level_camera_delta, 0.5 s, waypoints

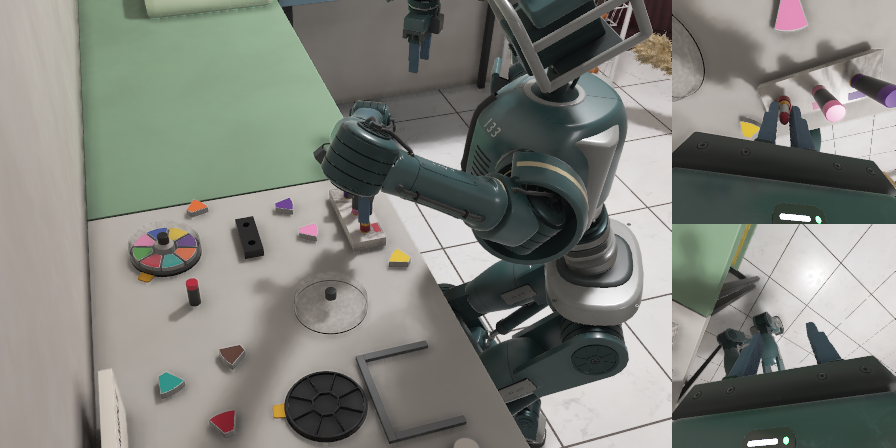R 189 766 1494, 1 100 0, 43 0 90, 60. L 57 873 1078, -1 100 0, 24 0 97, 17. Base. Camera 938, 0 64 77, 100 0 0

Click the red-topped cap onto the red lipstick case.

R500499500500500500500 L500498500500500500510 B500500500
